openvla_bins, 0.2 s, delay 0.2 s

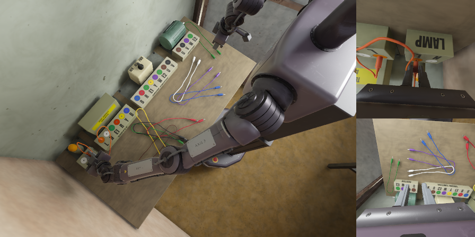R 176 -338 918, -11 13 99, -46 87 -16, 30. L -439 180 1007, -72 -30 63, -55 80 -24, 12. Base. Camera 1939, 5 -25 -97

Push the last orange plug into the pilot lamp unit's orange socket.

128 128 128 128 128 128 69 127 128 130 130 125 129 52 128 128 128
